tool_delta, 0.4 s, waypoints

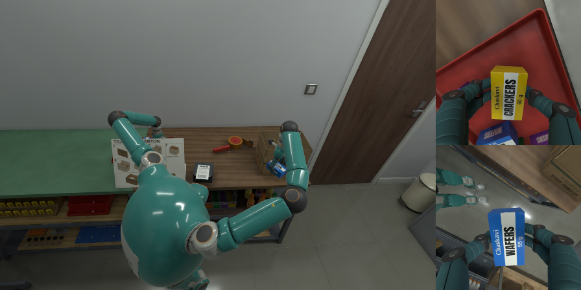R 314 789 748, -1 100 0, 77 1 63, 42, tips 0 -30 145, 12 29 146, -12 29 146. L -368 1093 1196, 0 100 0, -46 -1 -89, 44, tips 0 31 145, 12 -31 146, -12 -31 146. Base. Camera 1135, 3 66 75, 100 -4 0

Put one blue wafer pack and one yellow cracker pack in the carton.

R552515524501501487485t500511497i500491498m500492498 L503499412500500501485t500490497i500509498m500509498 B500500500
